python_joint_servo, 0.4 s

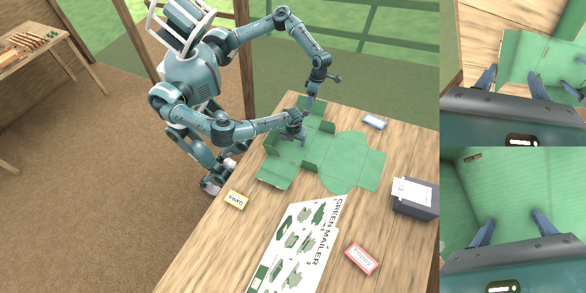R joints 95 10 -110 70 108 -65 -35, 531 3 816, 0 19 -98, 100 -1 0, 80. L joints 109 38 -120 81 116 -71 35, 534 217 877, -2 -15 -99, 1 -99 15, 64. Torso joints 305. Base. Camera 707 -667 1744, -41 43 -80, 84 51 -16
right.servo_j([1.655, 0.183, -1.920, 1.219, 1.882, -1.134, -0.604])
right.gripper.move(0.080)
left.servo_j([1.896, 0.667, -2.088, 1.413, 2.018, -1.243, 0.604])
left.gripper.move(0.064)
torso.move(0.305)
base.move(0.000, 0.000, 0.000)

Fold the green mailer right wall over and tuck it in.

right.servo_j([1.627, 0.186, -1.931, 1.217, 1.871, -1.109, -0.608])
left.servo_j([1.874, 0.569, -2.019, 1.256, 2.036, -1.326, 0.421])
left.gripper.move(0.104)
